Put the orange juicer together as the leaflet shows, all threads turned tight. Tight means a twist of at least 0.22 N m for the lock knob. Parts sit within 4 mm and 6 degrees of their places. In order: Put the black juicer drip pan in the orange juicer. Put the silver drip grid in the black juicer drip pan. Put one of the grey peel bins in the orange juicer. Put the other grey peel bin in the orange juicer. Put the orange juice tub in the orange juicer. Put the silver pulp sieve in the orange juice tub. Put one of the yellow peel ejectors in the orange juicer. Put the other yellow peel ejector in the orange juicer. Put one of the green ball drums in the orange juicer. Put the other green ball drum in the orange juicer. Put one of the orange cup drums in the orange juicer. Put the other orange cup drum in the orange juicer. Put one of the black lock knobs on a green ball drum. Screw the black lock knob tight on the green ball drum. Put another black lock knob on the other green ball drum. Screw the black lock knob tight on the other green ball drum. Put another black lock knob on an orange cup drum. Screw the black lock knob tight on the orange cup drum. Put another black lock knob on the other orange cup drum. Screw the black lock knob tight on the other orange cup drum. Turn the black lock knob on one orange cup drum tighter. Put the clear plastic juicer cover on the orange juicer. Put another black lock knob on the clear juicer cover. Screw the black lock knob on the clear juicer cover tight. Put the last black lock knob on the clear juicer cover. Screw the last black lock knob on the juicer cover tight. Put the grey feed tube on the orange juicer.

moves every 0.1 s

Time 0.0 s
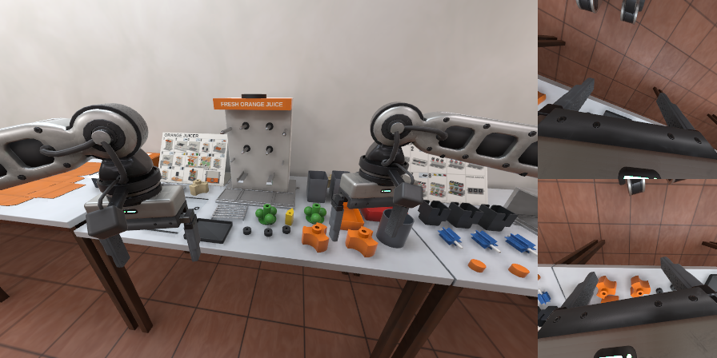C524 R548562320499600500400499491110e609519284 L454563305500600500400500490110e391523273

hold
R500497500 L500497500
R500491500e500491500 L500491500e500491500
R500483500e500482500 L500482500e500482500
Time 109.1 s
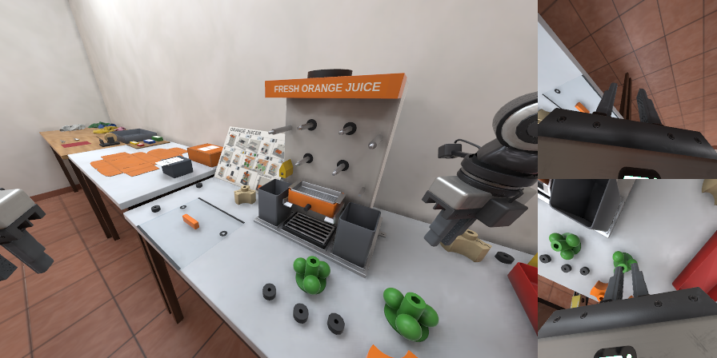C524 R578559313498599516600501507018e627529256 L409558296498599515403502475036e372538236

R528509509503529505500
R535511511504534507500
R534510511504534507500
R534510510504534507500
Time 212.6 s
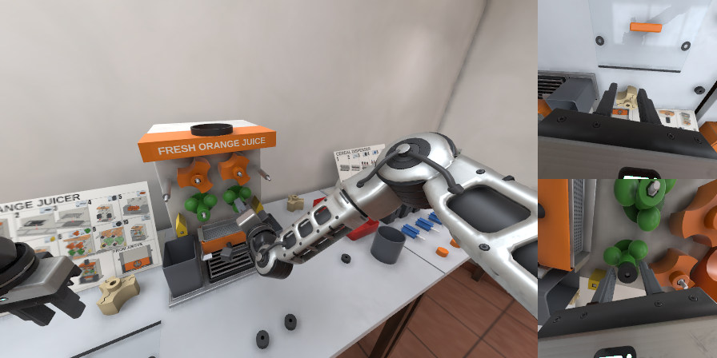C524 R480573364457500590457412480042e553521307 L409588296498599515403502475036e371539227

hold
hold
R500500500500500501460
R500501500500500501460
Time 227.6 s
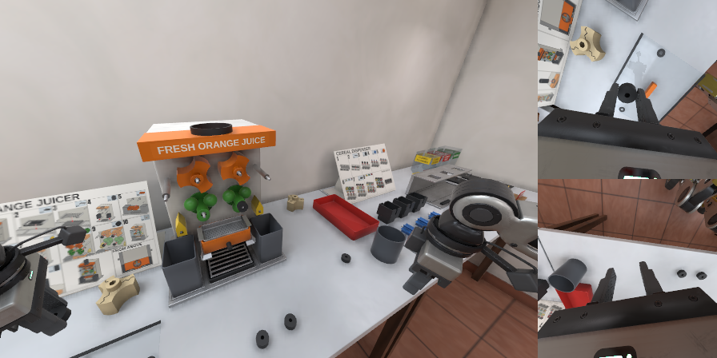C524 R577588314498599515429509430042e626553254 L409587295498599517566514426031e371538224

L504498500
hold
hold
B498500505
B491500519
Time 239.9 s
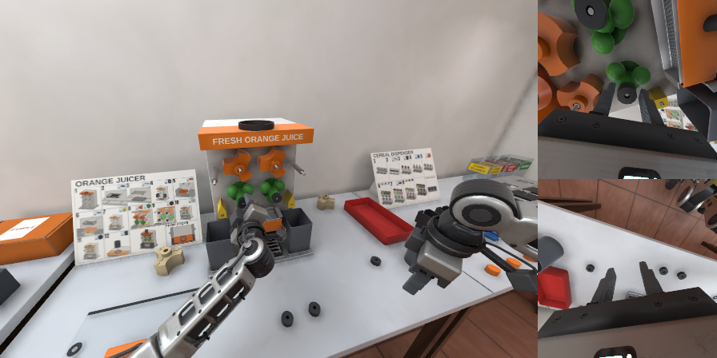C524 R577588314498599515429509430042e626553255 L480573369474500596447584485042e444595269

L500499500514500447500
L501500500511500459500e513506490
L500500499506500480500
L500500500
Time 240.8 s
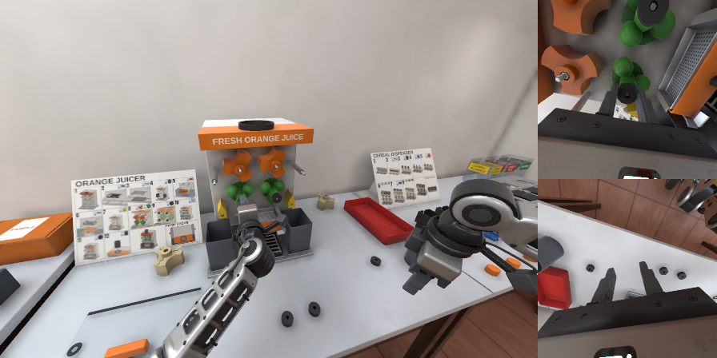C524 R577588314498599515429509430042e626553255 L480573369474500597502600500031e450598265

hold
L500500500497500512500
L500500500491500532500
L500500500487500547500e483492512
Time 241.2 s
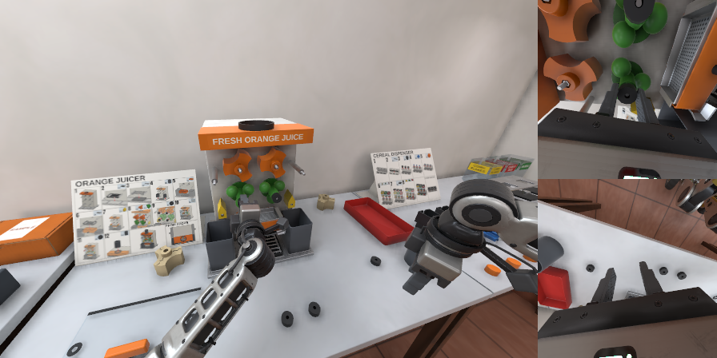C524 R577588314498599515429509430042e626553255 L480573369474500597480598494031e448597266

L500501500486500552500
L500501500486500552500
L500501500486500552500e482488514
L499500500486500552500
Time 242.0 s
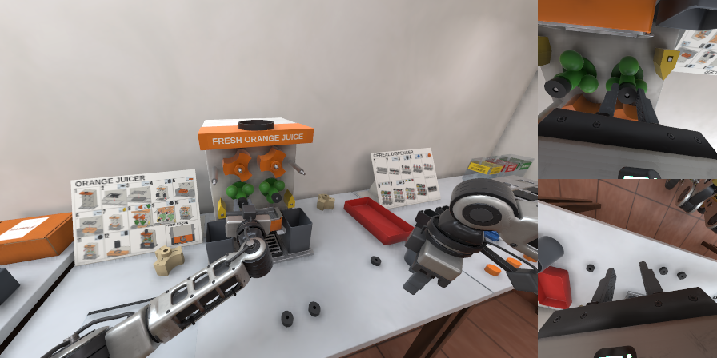C524 R577588314498599515429509430042e626553255 L480573369474500596406476474031e434586278

L499500500486500552500e487481513
L499500500486500552500
L499500500486500552500
L499499500486500552500e491479512
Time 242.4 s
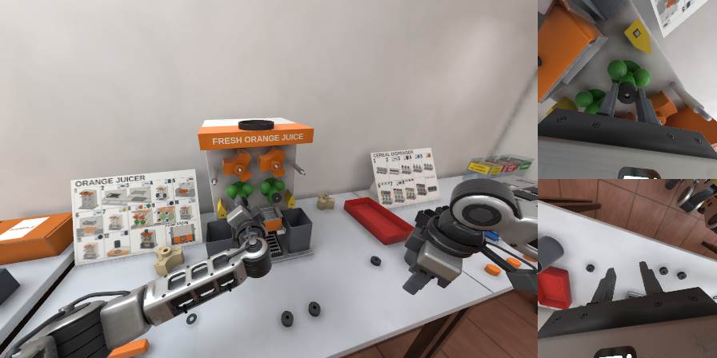C524 R577588314498599515429509430042e626553255 L480573369474500596451414487031e430578283

L499499500486500552500
L499499500486500552500
L499499500486500552500e495475512
L499499500486500552500
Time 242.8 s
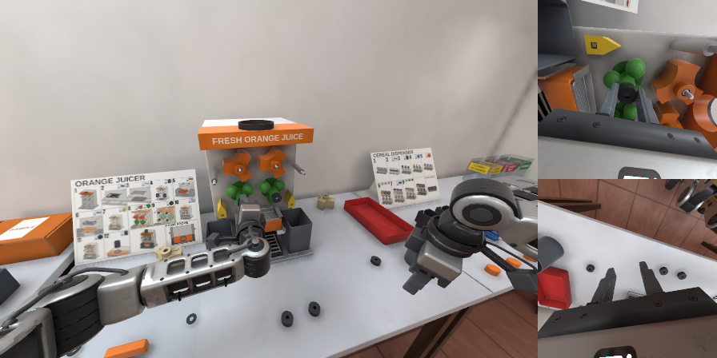C524 R577588314498599515429509430042e626553255 L480573369474500596526404507031e427568288

L500499500486500552500
L500499500486500552500
L500499500486500552500e500472509
L500499500486500552500
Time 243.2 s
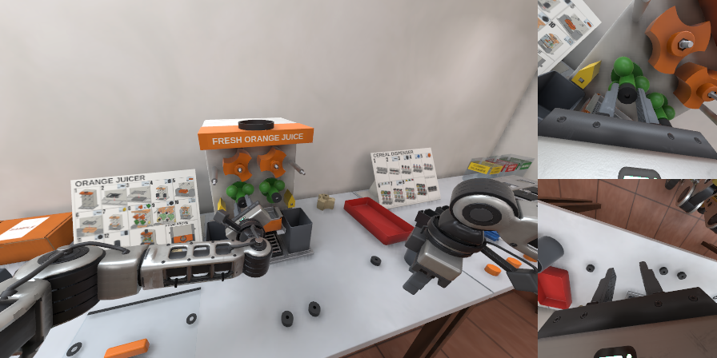C524 R577588314498599515429509430042e626553255 L480573369474500597585453523031e428557292

L500499500486500552500
L500499500486500552500
L500499500486500552500e509471507
L500499500486500552500
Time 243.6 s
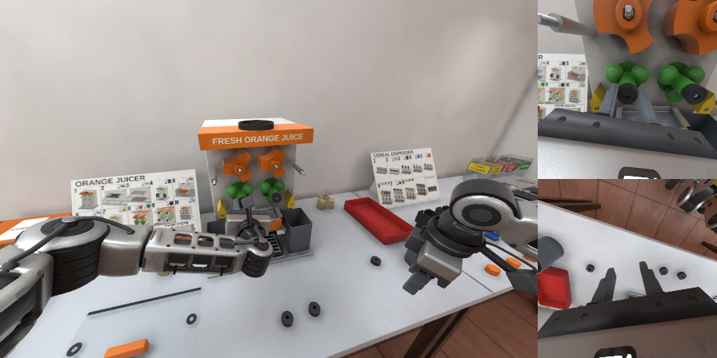C524 R577588314498599515429509430042e626553254 L480573369474500597592531525031e430546296

L500499500486500552500
L501500500486500552500
L501500500486500552500
L500500500486500552500
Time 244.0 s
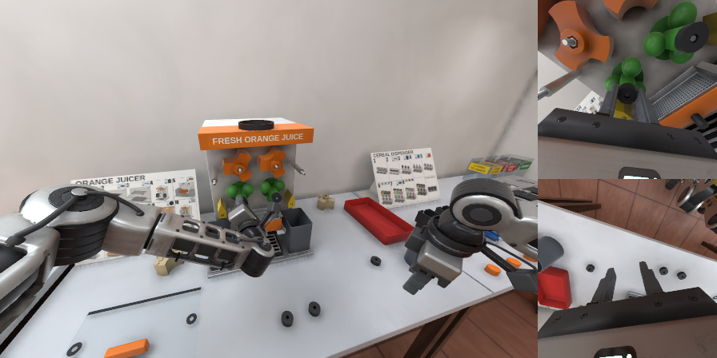C524 R577588314498599515429509430042e626553255 L480573369474500597542590511031e436535297

L500500500486500552500
L500500500486500552500
L500500500486500552500e523476498
L500500500489500540500
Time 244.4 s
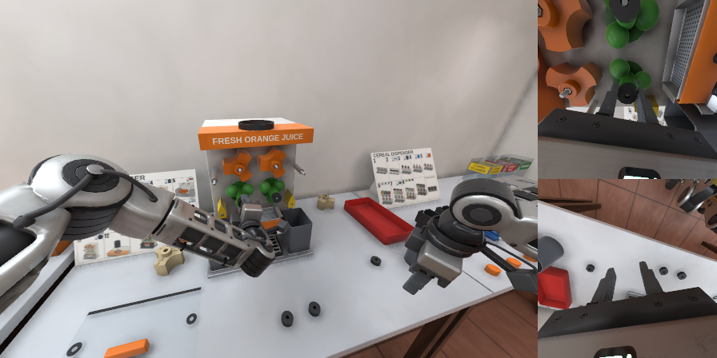C524 R577588314498599515429509430042e626553255 L480573369474500597467594491031e444525297

L500500500495500519500
L500500500499500505500
hold
hold
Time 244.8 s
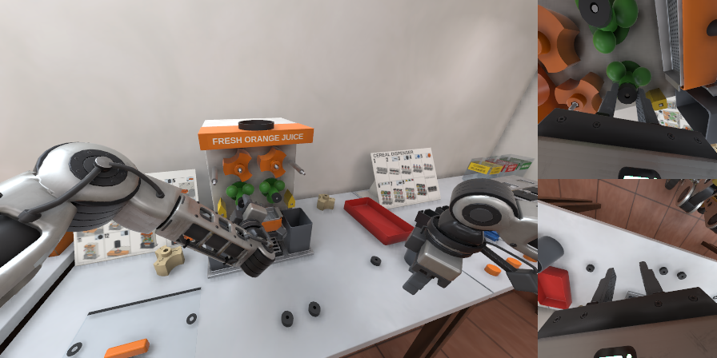C524 R577588314498599515429509430042e626553255 L480573369474500597451586486031e447522297

L500500500500500499511
hold
hold
hold
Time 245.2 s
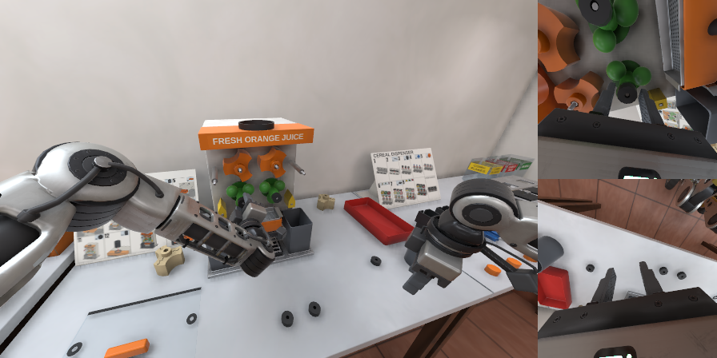C524 R577588314498599515429509430042e626553255 L480573369474500596451586486042e446522297

L501500500503500488500
L501500500509500468500
L500500500513500454500
L500499500514500449500
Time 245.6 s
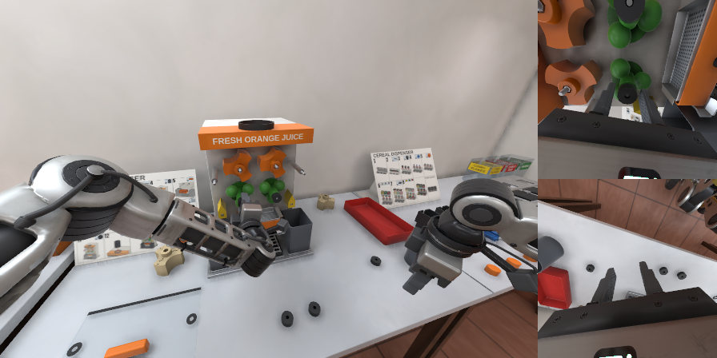C524 R577588314498599515429509430042e626553255 L480573369474500596480598494042e442528297

L500499500514500449500
L500500500514500449500
L499500500514501449500
L499499500514501449500
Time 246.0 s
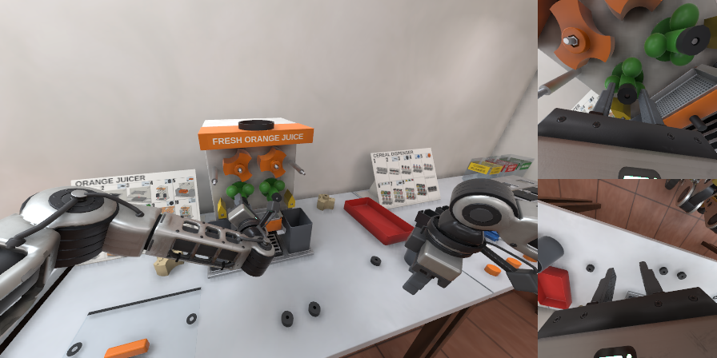C524 R577588314498599515429509430042e626553255 L480573369473500596553584514042e434538297

L500499499514500449500e488524496
L500500500514500449500
L500500500514500449500
L499500500514500449500e493524494
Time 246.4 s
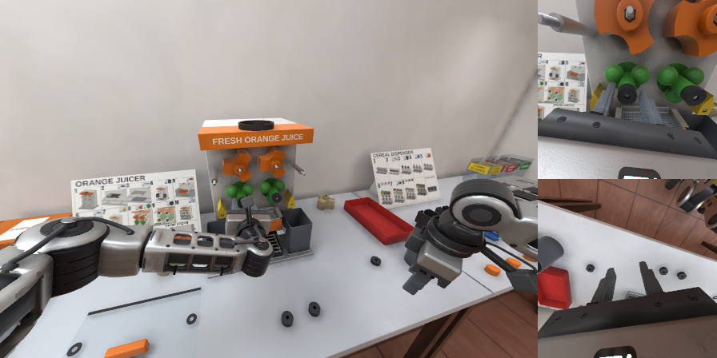C524 R577588314498599515429509430042e626553255 L480573369474500597595520525042e429550295

L499500500514500449500
L500500500514500449500
L499501500514500449500
L499501499514500449500e498523491
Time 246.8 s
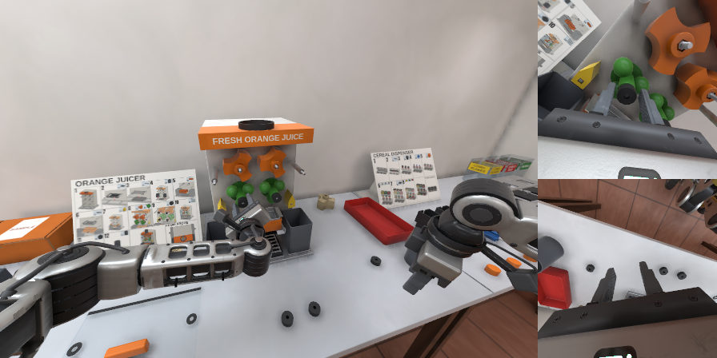C524 R577588314498599515429509430042e626553255 L480572369474500596580444522042e427560291

L500501499514500449500
L501500500514501448500
L500501500514500448500
L500501500514500449500e504521490
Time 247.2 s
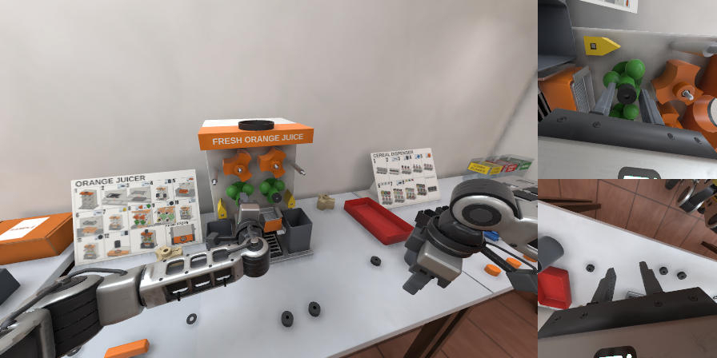C524 R577588314498599515429509430042e626553255 L479573369474500596507400502042e428571287

L501501500514500449500
L500500500514500449500
L500500500514500449500e507519488
L501500500514500449500
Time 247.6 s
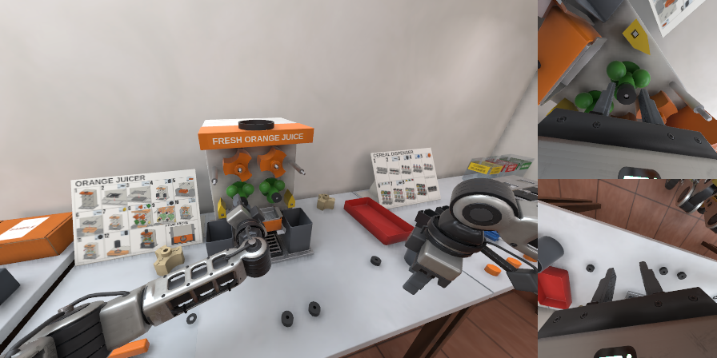C524 R577588314498599515429509430042e626553255 L479573369474500596437424483042e431580282

L501501500514500449500
L501501500514501449500e510518487
L501500500514501449500
L501500500514500448500
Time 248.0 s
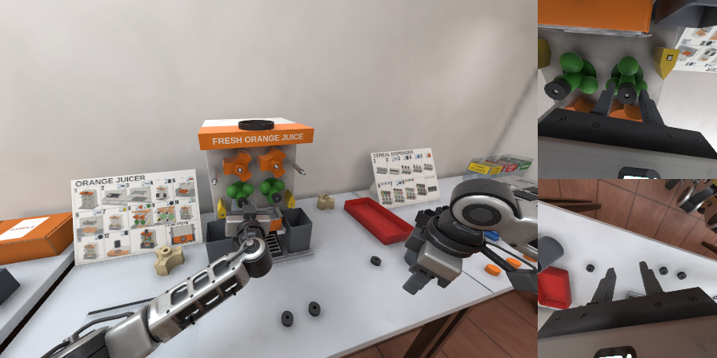C524 R577588314498599515429509430042e626553255 L480573369474500597404493474042e436587276

L501500500513500448500e514514487
L500500500514500449500
L500499500514500449500e514511488
L501500500514500449500
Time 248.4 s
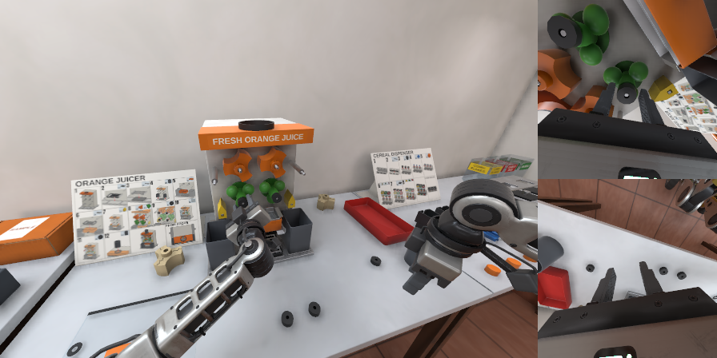C524 R577588314498599515429509430042e626553255 L480573369474500597428566480042e442593271

L501499500514500449500
L501500499514500449500e516509488
L500500499511500460500
L500500500505500480500
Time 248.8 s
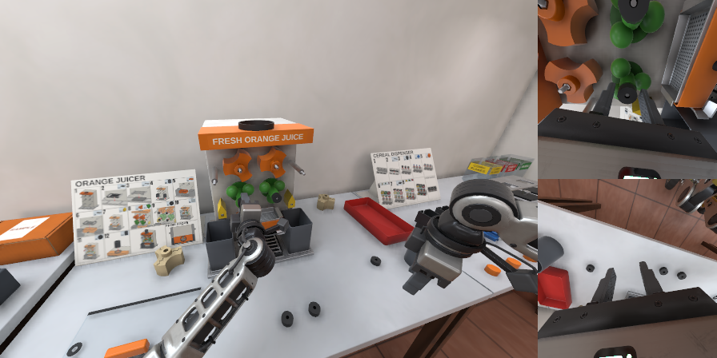C524 R577588314498599515429509430042e626553255 L480573369474500596489599497042e449597266

hold
hold
hold
L500500500500500500460
L500500500500500500460
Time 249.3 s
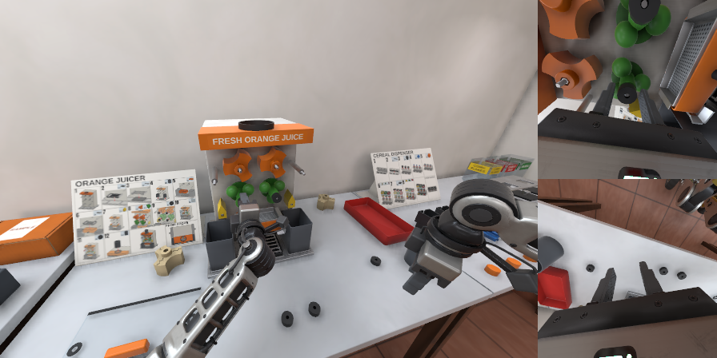C524 R577588314498599515429509430042e626553255 L480573369474500596494600498036e449597265

L500500500500500500464
hold
L500500500497500512500
L500500500492500532500
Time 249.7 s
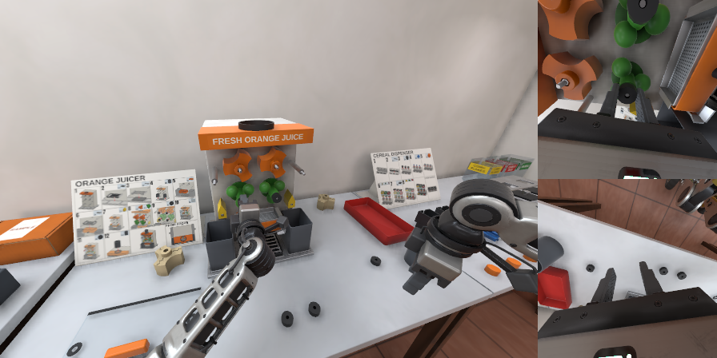C524 R577588314498599515429509430042e626553255 L480573369474500596487599496029e449597266

L500500500488500546500e483492512
L500500500487500550500
L499500500487500551500
L499500500487500551500e482487513
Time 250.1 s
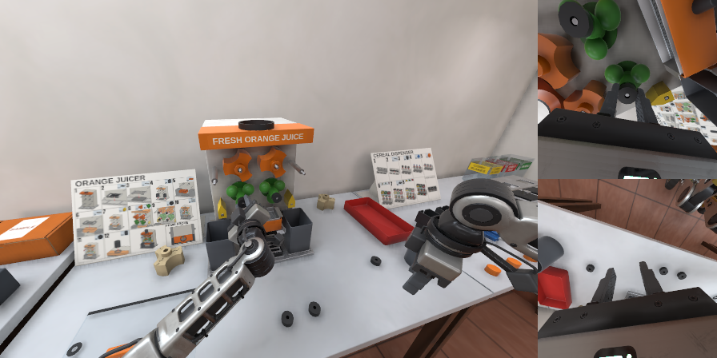C524 R577588314498599515429509430042e626553255 L480573369474500596426564480029e442593271

L499500500487500551500
L499500500486500551500
L499500500486500551500e485485513
L499500500486500551500
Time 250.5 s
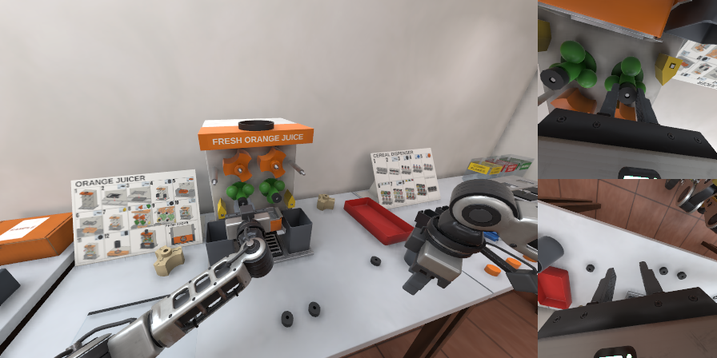C524 R577588314498599515429509430042e626553254 L480573369474500596404492474029e436587276

L499500500486500550500
L499500500486500550500e488482513
L499500500486500551500
L499499500486500551500
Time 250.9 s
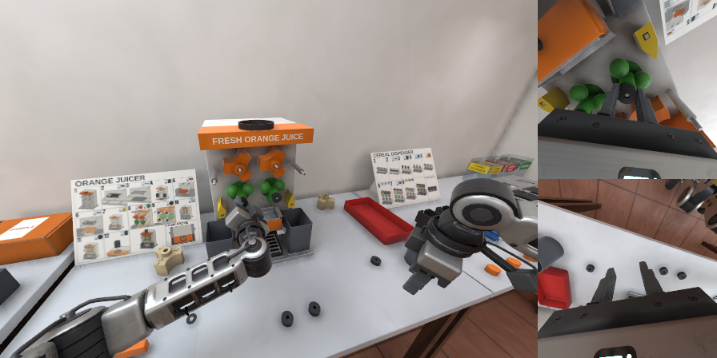C524 R577588314498599515429509430042e626553255 L480573369474500596438424483029e431579282

L499499500486500551500e491478512
L499499500486500551500
L499499500486500550500
L499499500486500550500e495477511
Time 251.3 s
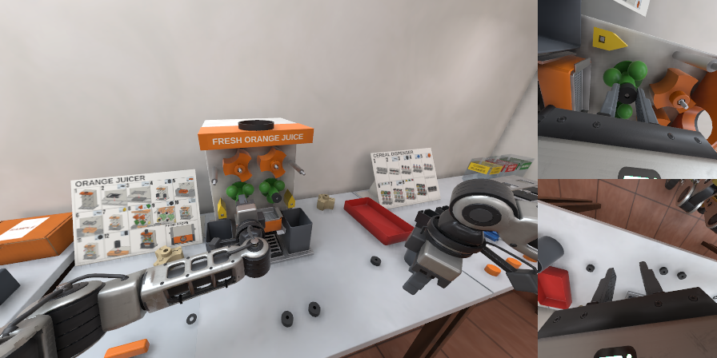C524 R577588314498599515429509430042e626553254 L480573369474500597508400502029e428571287

L500499500486500551500
L500499500486500551500
L500499500486500550500e500475510
L500499500486500550500
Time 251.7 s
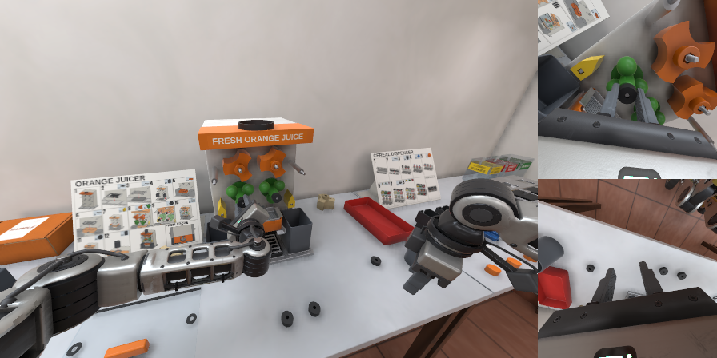C524 R577588314498599515429509430042e626553255 L480573369474500597573435520029e427560291

L500499500486500551500
L500499500487500551500
L500499500487500550500e508473508
L500499500487500550500
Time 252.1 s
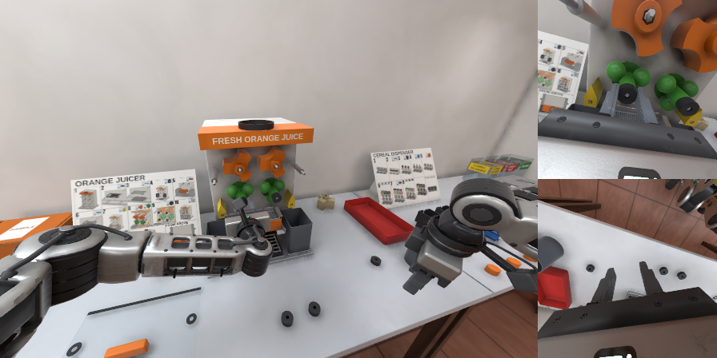C524 R577588314498599515429509430042e626553255 L480573369474500597596507526029e429549295

L500499500487500551500
L500500500487500551500
L500500500487500551500
Re500499500 L500500500487500551500e516473503
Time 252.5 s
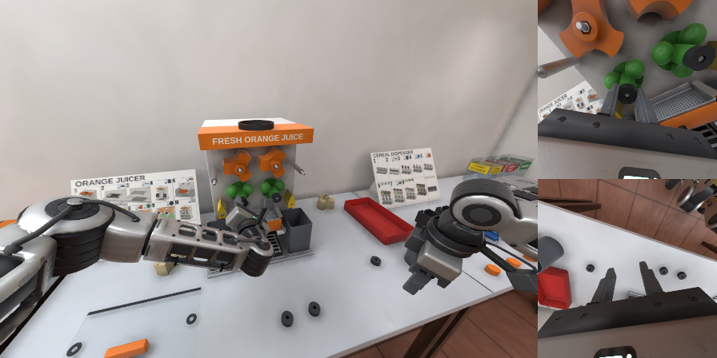C524 R577588314498599515429509430042e626553255 L480573369474500597570569519029e433539297

L500500500490500540500
L500499500495500520500
hold
hold
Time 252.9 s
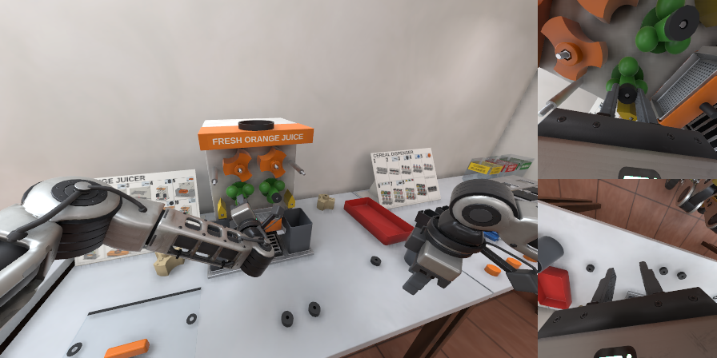C524 R577588314498599515429509430042e626553254 L480573369474500597534594509029e437533297

R500500500500500500503 L500499500500500502513
hold
hold
hold
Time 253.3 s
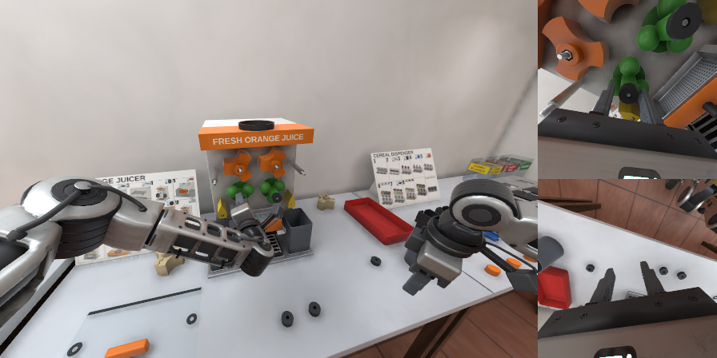C524 R577588314498599515429509430045e626553255 L480573370474500596533594509042e437533297

R497501500500498500500 L502501498
R484506501499486498500 L504501487
R470512502499474496500e484521526 L505501474499500499500
R463515502498468495500e482518530 L495503465494500493500
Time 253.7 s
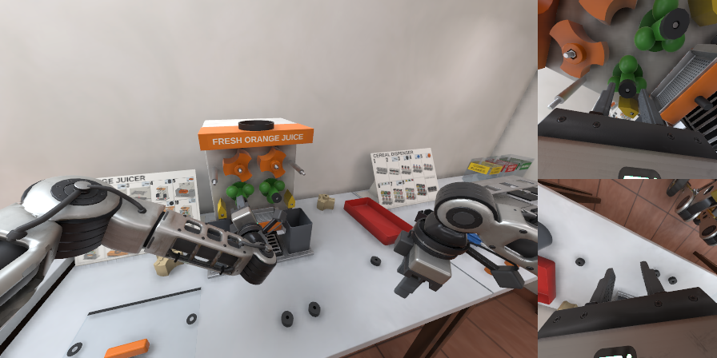C524 R571591314497599514445510417045e622559260 L481573364474500597533594508042e437533297

R463515502498467495500e482511530 L480505462489499487500
R463515502498467496500e482507529 L467508463486498482500
R463515502498468496500e481507528 L460510466483497478500
R463515502498468497500e479505527 L457510467482495477500
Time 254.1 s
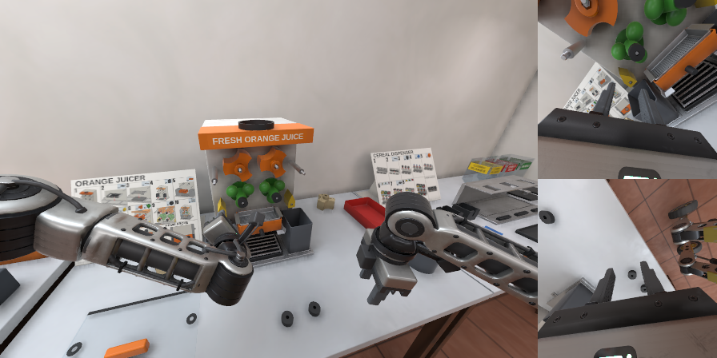C524 R555597315498600509491509401045e614563273 L469576348475526593555583491042e418531292

R463515502498467497500e478504526 L456510466482493477500
R463515502498467497500e476507525 L456510466481492478500
R463515502498468497500 L457510466481491479500
R463515502498468498500 L457509465481490480500
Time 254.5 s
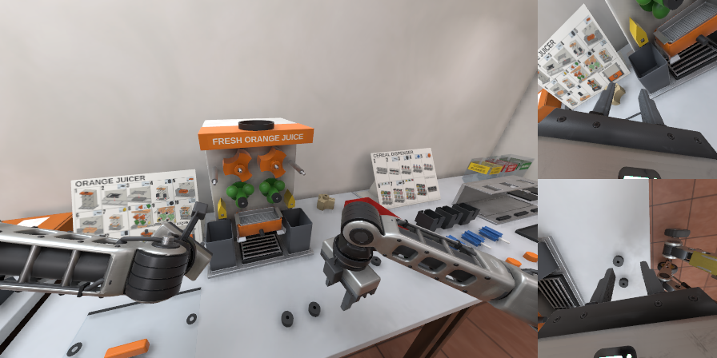C524 R541603316499600506534506406045e603566284 L453580335479554581577561480042e393530276

R463515502498467499500 L457509464480488481500
R463516501498467499500 L457508464480487482500
R464516502498467499500 L458508464480486483500
R465519502498469499500 L458508463480486484500
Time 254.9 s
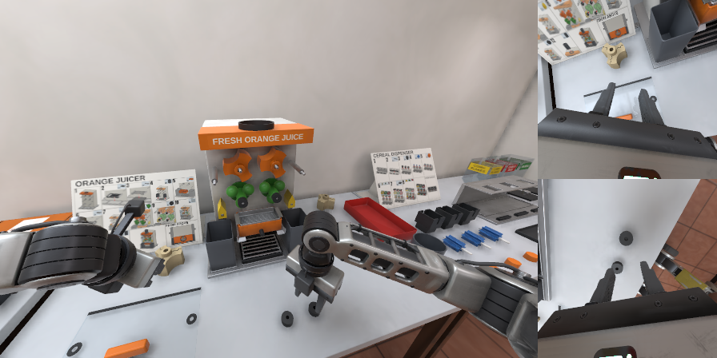C524 R524610316500600502574502433045e590569292 L434583320485580559594530483042e377531252

R469522502498472499500 L459508464480485485500
R480524501499482500500 L460507464479484487500
R491522501500492500500 L462506466480485489500
R497514500500497500500 L469504472483488492500
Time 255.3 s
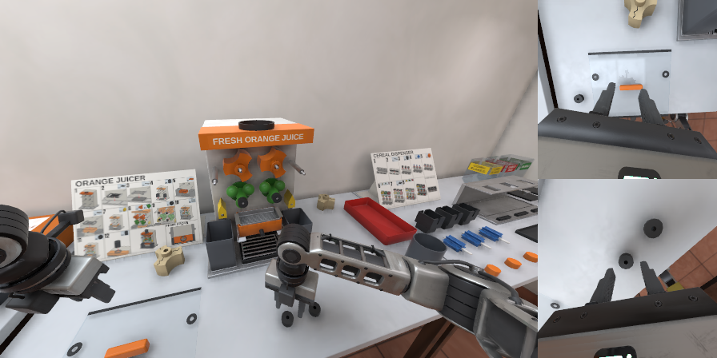C524 R513621317501600500593499462045e581572294 L415587302495596527600504502042e372533232

R499506500 L477503479487491495500
L488502489493495497500
hold
L500500499
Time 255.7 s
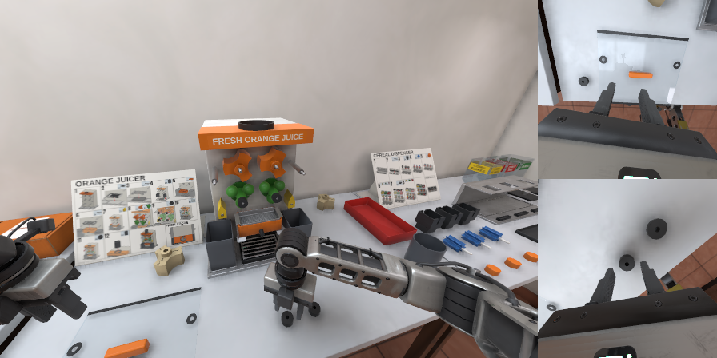C524 R513622317501600500593499463045e581572294 L409588297499599515600499510042e371534227

hold
R500501500 L500500500
R500510499500502501500
R499520499500503501500
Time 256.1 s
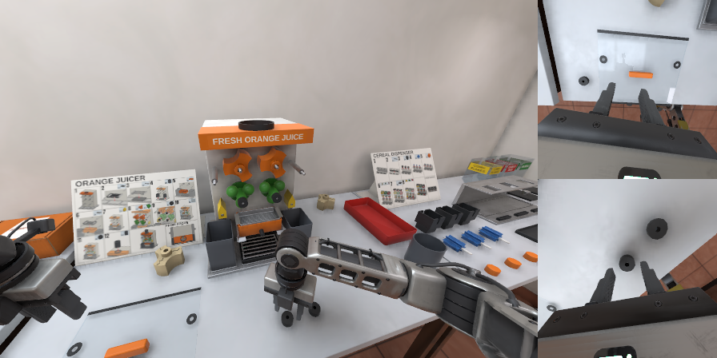C524 R513624317500600500593500462045e581573294 L409588296499599515600500510042e371534227

R499522500
R499519500500501500500
R500511500
R500504500
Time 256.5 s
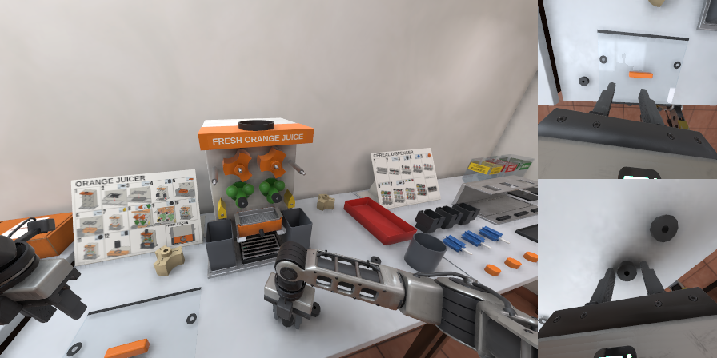C524 R513632317500600500592500460045e580576292 L409588296499599515600500510042e371534227

hold
hold
R500500500500500500460
R500499500500500500460
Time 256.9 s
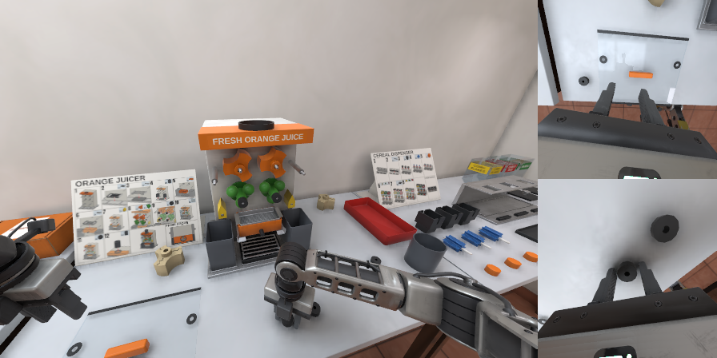C524 R513632317500600500592500460030e580576292 L409588296499599515600500510042e371534227

R500499500500500500460
hold
R500500500
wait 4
R500483500501499500500
R499466502502497500500
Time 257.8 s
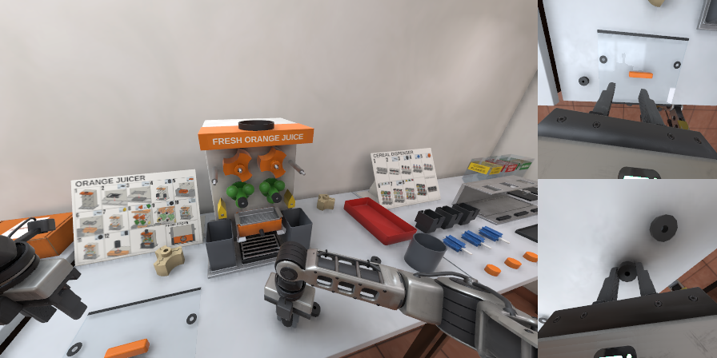C524 R513629317500600500592500461029e581575292 L409588296499599515600500510042e371534227

R495458507507491501500
R492459511513483502500
R489462515518477502500
R488467517520475500500
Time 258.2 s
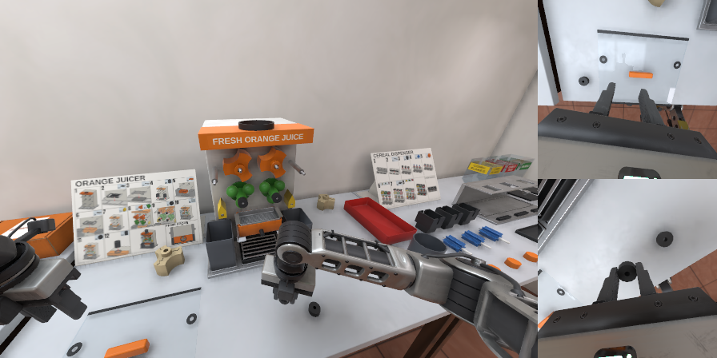C524 R510612321495598518598508483029e582568296 L409588296499599515600500510042e371534227

R487469517521474498500
R487469517522474496500
R487469517522476495500
R487469516522477493500
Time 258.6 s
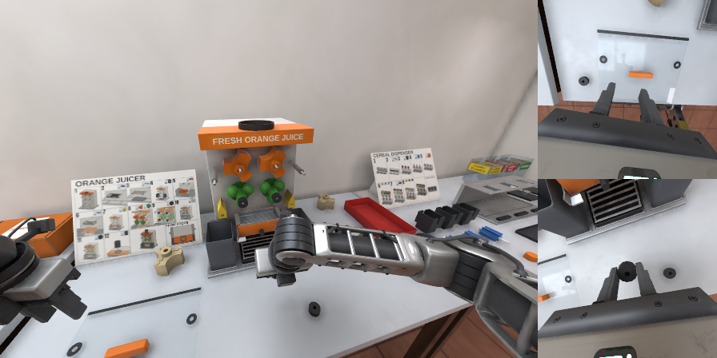C524 R504598329488588545597501523029e582560300 L409588296499599515600500510042e371534227

R487468516523477491500
R487467516524479490500
R487467516524480489500
R487467516524481487500
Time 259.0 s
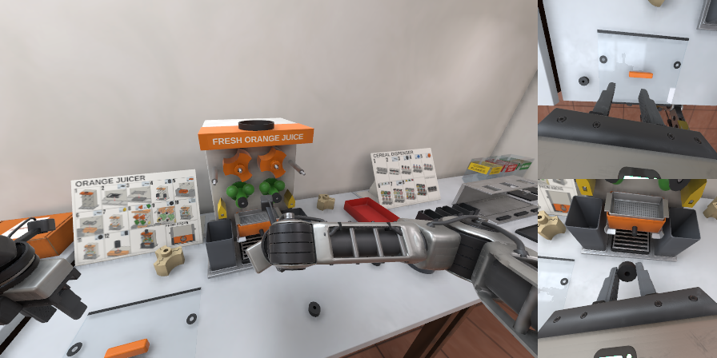C524 R498584335481570569584475549029e580551303 L409588296499599515600500510042e371534227

R488467516525483485500
R488466515525485485500
R488466514525487484500
R488466514526488482500
